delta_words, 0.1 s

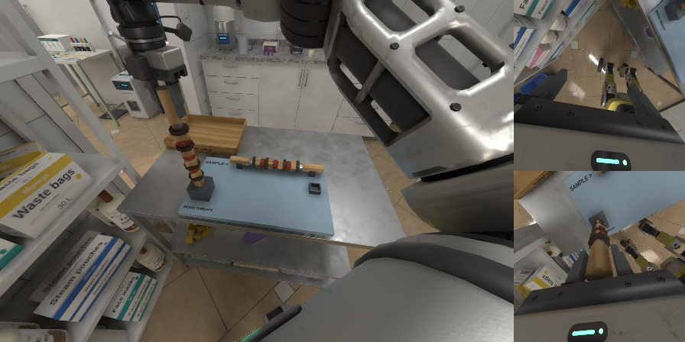R -199 191 379, 0 100 0, 92 0 -38, 42. L -358 124 33, 0 100 0, 90 0 44, 110. Head -26 47. Camera 545, 0 73 69, 100 0 0

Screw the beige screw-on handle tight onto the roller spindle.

R ccw 22 L right 0
